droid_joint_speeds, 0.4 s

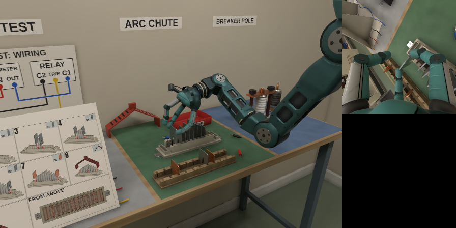R joints 13 22 101 77 -86 124, 547 101 981, 25 61 -75, -30 -69 -66, 50, tips 0 -29 150, 32 18 151, -30 17 152. Torso joints 666. Base. Camera 41 744 1361, 57 -73 -38, -79 -62 -1

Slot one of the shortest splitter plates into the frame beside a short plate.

[0.09, 0.07, -0.16, 0.05, -0.05, -0.10, 0.76, 0.000, 0.000, 0.000, 0.000, 0.000, 0.000, 0.000, 0.000, 0.000, 0.000, 0.000, 0.000, 0.000]
